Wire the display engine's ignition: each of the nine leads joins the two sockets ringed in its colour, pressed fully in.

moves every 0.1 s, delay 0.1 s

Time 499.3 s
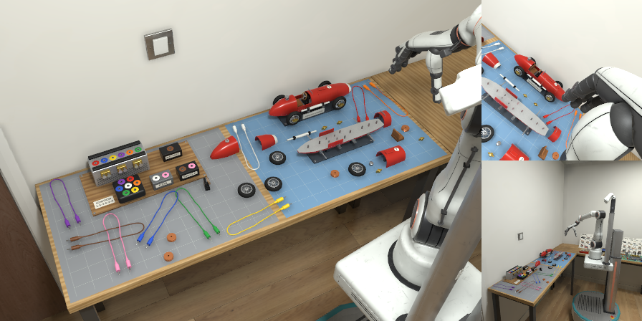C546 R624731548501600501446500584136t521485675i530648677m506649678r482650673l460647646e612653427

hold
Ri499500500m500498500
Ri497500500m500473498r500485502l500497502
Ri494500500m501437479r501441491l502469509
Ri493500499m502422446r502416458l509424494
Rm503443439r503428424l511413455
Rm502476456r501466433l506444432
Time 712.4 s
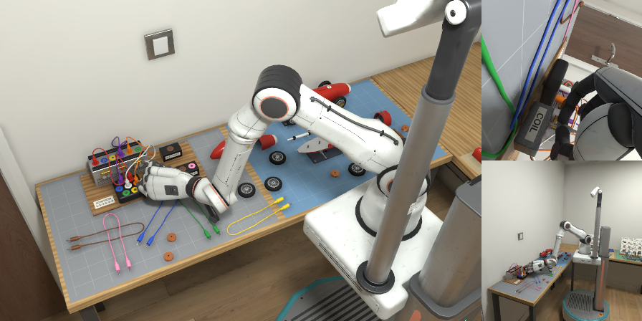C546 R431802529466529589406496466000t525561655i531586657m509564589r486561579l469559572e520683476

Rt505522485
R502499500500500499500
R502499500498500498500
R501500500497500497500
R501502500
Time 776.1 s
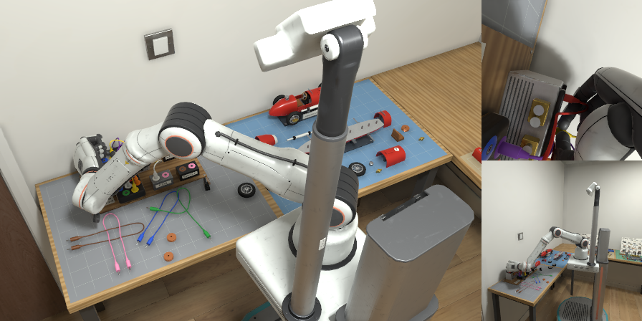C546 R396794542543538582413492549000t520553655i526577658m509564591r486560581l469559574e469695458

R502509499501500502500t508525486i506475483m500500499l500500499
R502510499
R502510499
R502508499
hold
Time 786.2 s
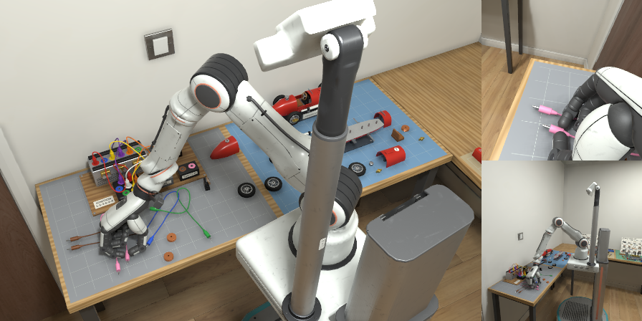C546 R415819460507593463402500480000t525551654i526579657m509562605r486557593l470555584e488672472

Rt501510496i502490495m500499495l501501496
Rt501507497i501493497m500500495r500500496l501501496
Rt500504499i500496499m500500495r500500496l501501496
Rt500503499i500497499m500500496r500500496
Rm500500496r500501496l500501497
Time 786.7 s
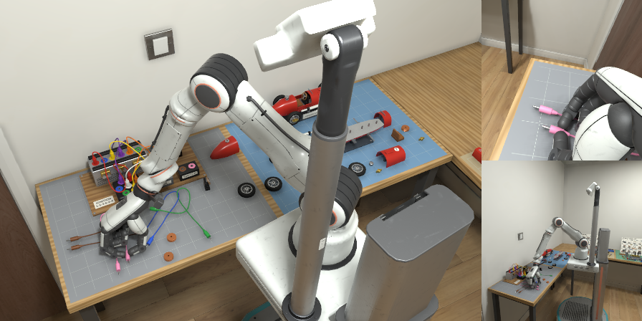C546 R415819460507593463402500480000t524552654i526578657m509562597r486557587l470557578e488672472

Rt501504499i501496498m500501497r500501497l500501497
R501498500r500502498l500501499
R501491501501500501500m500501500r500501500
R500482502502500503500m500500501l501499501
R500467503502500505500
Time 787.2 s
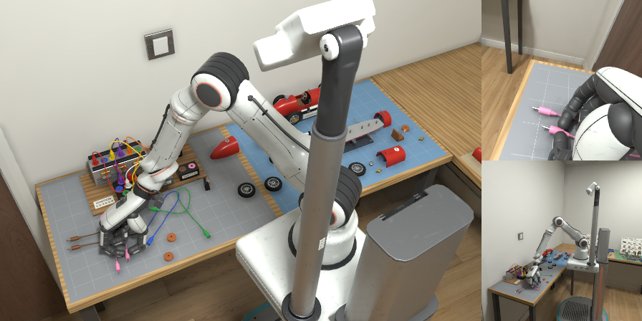C546 R415815461505593465402498480000t525552655i526578657m509563595r486559585l469558577e490670471

R500456503502501505500t500504498m500500499r499501499
R498450506503501506500l500501499
R496451508504501507500
R494453512504501507500
R493456515504502507500m500500501r500500501l501499501
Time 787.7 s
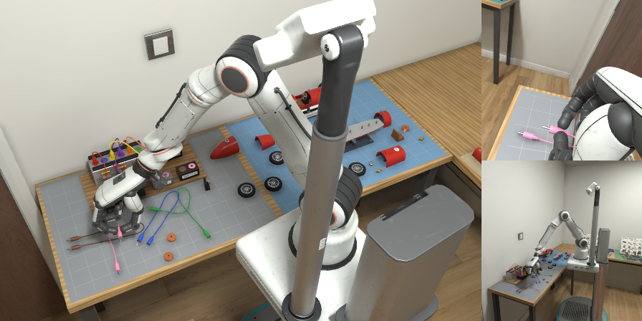C546 R412788466491596472403486482000t524552655i526578657m509563594r485559584l469558576e506655464

R490457518504502507500m500500502
R489458520504502507500m500500503r500499502l501499502
R487459522504502507500
R487460523504502508500m500500501
R487459522504502508500m500500499r500500499l500500499
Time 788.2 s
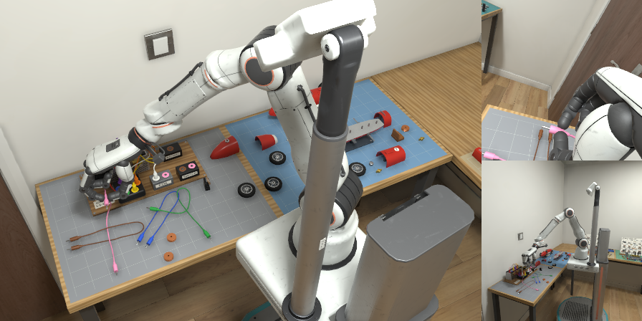C546 R405768477478595479405475484000t524552655i526578657m509562597r486558586l470557578e516648460

R489459520505502508500m500500498r500501498l500501498
R490457517505502508500m500500497r500501497
R492455515505502508500t501504498
R494455512505501507500l501500499
R496454510505501508500
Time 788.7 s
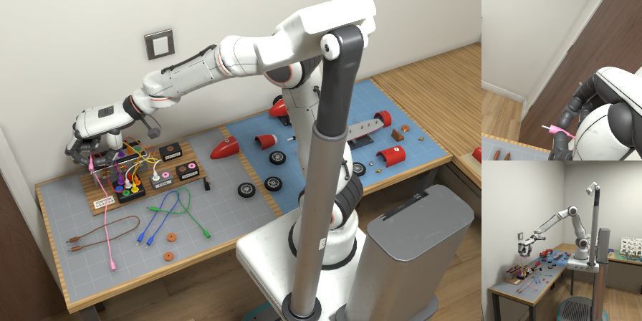C546 R398744487464593489409463484000t524552655i526578657m509562594r486559584l469558576e525644456

R498452508505501508500
R499452505505501508500
R499452503505500508500
R500452503505500507500
R501451503505500507500
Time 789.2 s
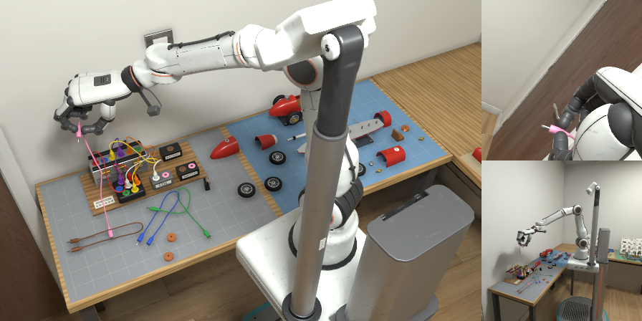C546 R396717490451587498415451481000t524552655i526578657m509562594r486559583l469558575e536641449

R501453502505500508500
R501461501504500507500
R501469501503500505500
R501482501502500503500
Rm500500499
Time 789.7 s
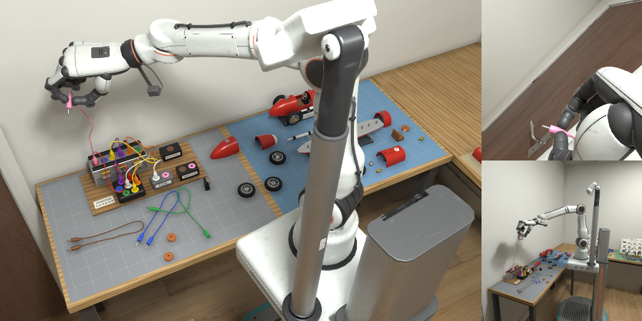C546 R396698491442581504420444477000t524552655i526578657m509562594r486559583l469558575e542640445

hold
hold
hold
hold
R502500499
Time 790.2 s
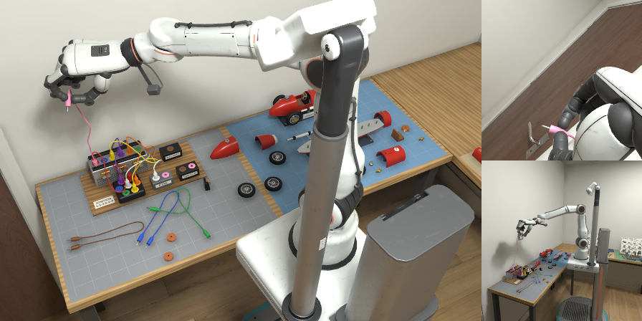C546 R396698491442581504420444477000t524552655i526578657m509562593r486559583l469558575e542640445

hold
hold
R502499500
hold
hold
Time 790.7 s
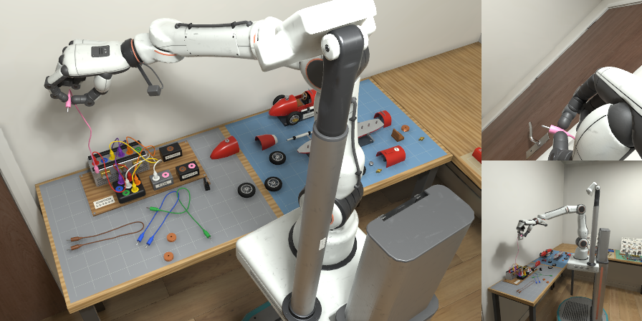C546 R396699491442581504420444477000t524552655i526578657m509562593r486559583l469558575e542640445

hold
hold
hold
hold
hold
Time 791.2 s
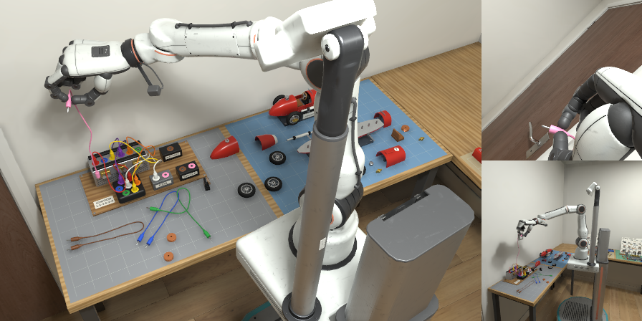C546 R396699491442581504420444477000t524552655i526578657m509562593r486559583l469558575e542640445

hold
hold
hold
hold
hold
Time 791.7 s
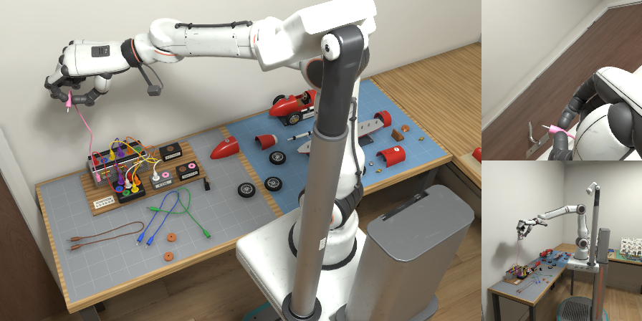C546 R396699491442581504420444477000t524552655i526578657m509562593r486559583l469558575e542640445

hold
hold
hold
hold
hold
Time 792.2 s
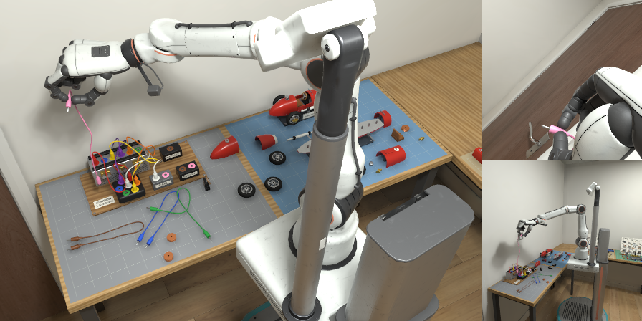C546 R396699491442581504420444477000t524552655i526578657m509562593r486559583l469558575e542640445

hold
hold
hold
hold
hold
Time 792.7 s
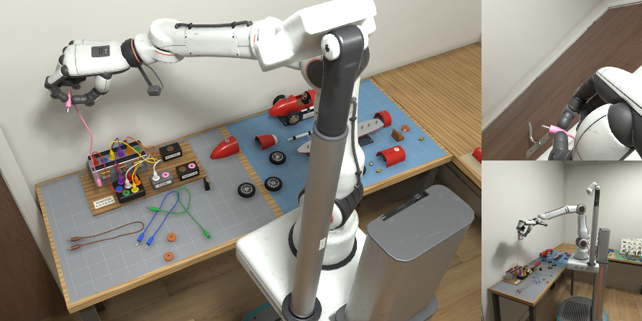C546 R396699491442581504420444477000t524552655i526578657m509562593r486559583l469558575e542640445

hold
hold
hold
hold
hold
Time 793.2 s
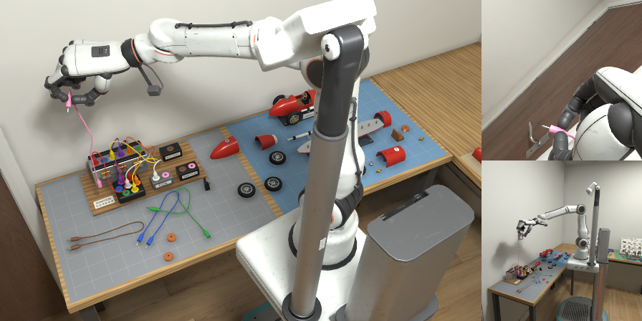C546 R396699491442581504420444477000t524552655i526578657m509562593r486559583l469558575e542640445

hold
hold
hold
hold
hold
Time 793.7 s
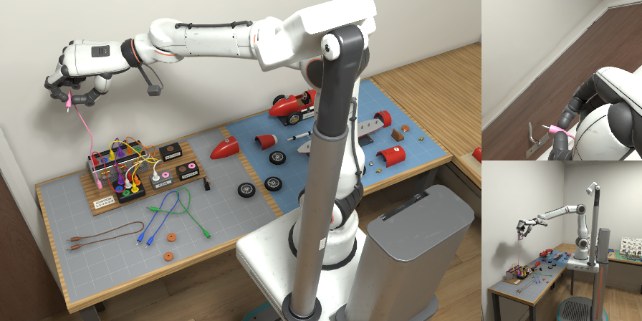C546 R396699491442581504420444477000t524552655i526578657m509562593r486559583l469558575e542640445

hold
hold
hold
hold
hold
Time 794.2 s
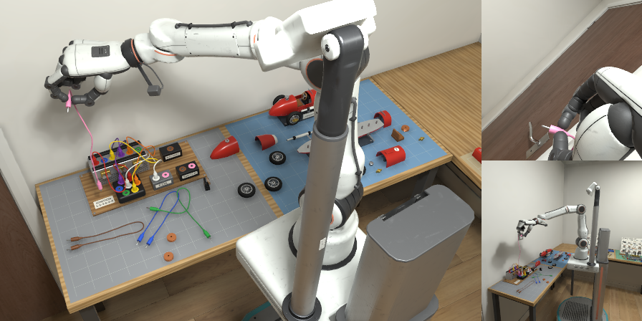C546 R396699491442581504420444477000t524552655i526578657m509562593r486559583l469558575e542640445

hold
hold
hold
hold
hold
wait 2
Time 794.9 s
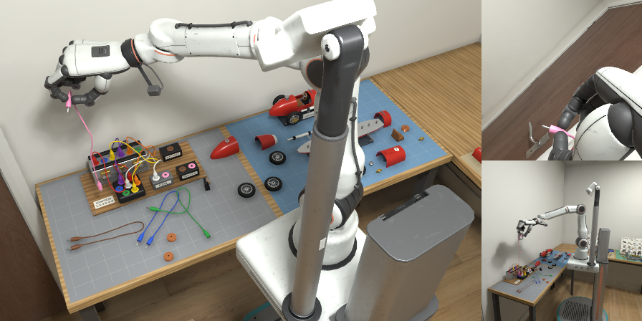C546 R396699491442581504420444477000t524552655i526578657m509562593r486559583l469558575e542640445

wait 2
R503499499
R508499495502498500500
R515498489504495499500
R525498481507491499500
R535498474509487499500t501504499i501495498
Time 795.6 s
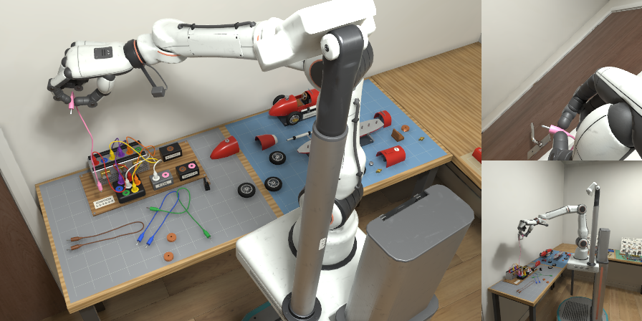C546 R400699488442581505421446471000t524552655i526578657m509562593r486559583l469558575e547639442

R539499472510486499500
R540499475510487498500m500500501
R543499482510488498500m500500502r500500501l501500501
R546499489511489498500
R547500496511491497500m500500502r500500502l501499502
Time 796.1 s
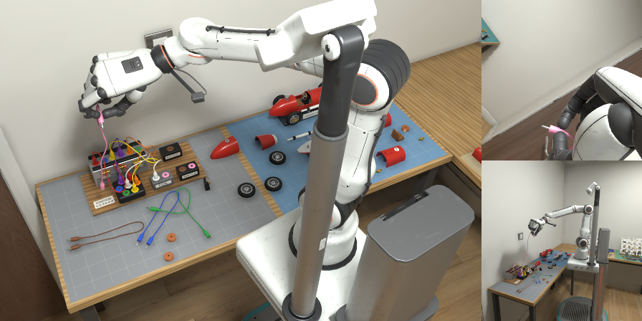C546 R422698475441580508431455443000t525551655i527578657m509562594r486559584l470558576e562640430

R547500501511493497500m500500502
R548500506512494497500m500500502r500499502l500499502
R547500510512495496500m500500502
R545500512512496495500
R544500514512497494500
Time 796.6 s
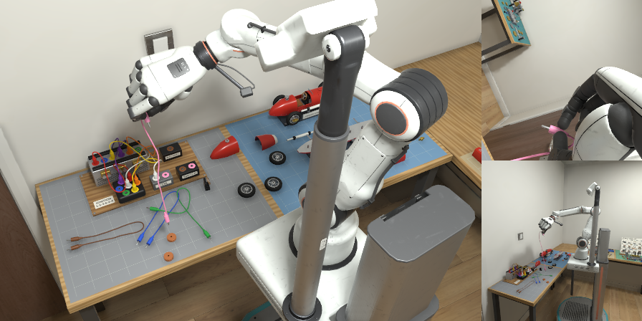C546 R448698478442579520437472427000t525551655i527577657m509562597r486558586l469556578e571645415

R544500515512497493500
R544500516512498493500
R544500517511498492500
R543500517511498491500
R543502517510499490500
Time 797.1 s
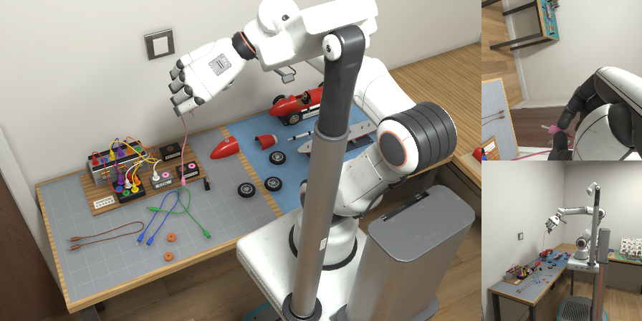C546 R472698487448578535440496420000t525551655i527577657m509562597r486558587l469556578e569650402

R542503516509499489500
R542506517506498487500
R542510518503497486500
R538517518499496486500
R533524517495493485500
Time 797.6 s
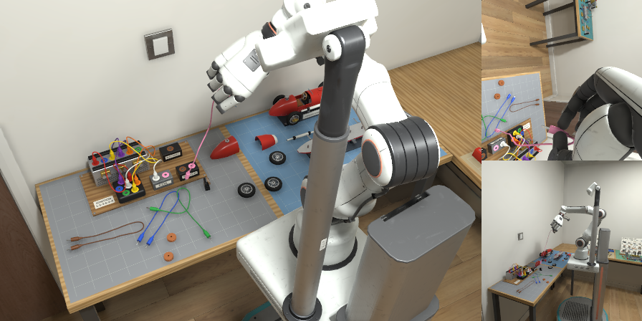C546 R495702496462582542446517418000t525551655i527577657m509562597r486558587l469556578e560649401

R521532514490487485500
R509537511487482486500
R497536510487479487500
R489532510488478489500
R483531511489482495500
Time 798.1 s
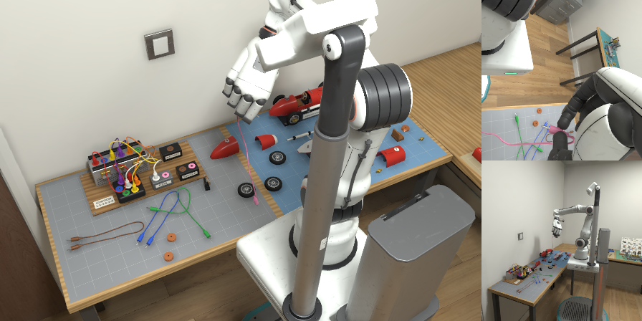C546 R502721501475596515477509403000t525551655i527577657m509562597r486558587l469556578e553639432

R479531513490487502500
R477529514491497512500
R474529516491507521500
R472528517493511525500
R470527517495513525500
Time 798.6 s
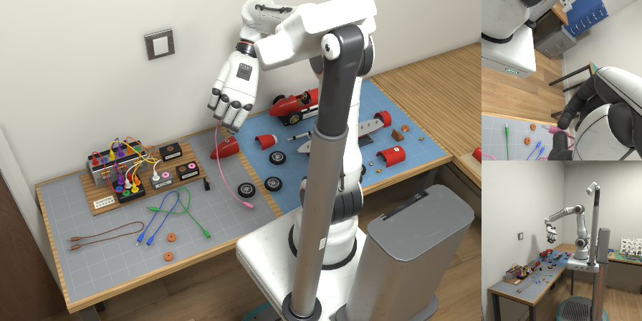C546 R488738507457590493488487402000t525551655i527577657m509562597r486558587l469556578e544641458

R469524516498513524500
R467523517500513523500
R466523516501513520500
R465523516502514518500
R466522516504513516500
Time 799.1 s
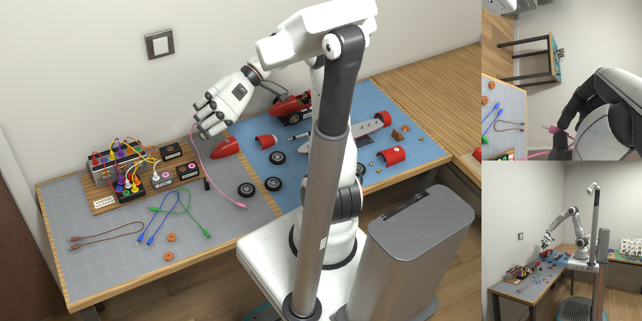C546 R467751516424565502475475406000t525551655i527577657m509562597r486558587l469556578e541646474

R466523516506513514500
R465524515507513512500
R466525514508512509500
R467528514510511507500
R469529514510511505500
